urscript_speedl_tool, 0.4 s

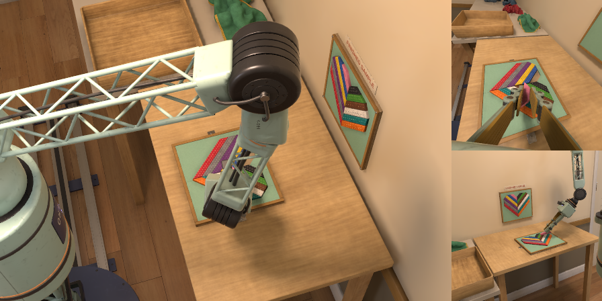R -22 1456 932, 5 72 69, 100 2 -10, 19. Camera 2343, -3 82 58, 100 3 0

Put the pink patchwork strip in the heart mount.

speedl(in_tool([0.114, 0.048, 0.142, -0.48, -0.10, 0.50]), a=5)
rq_move(255)
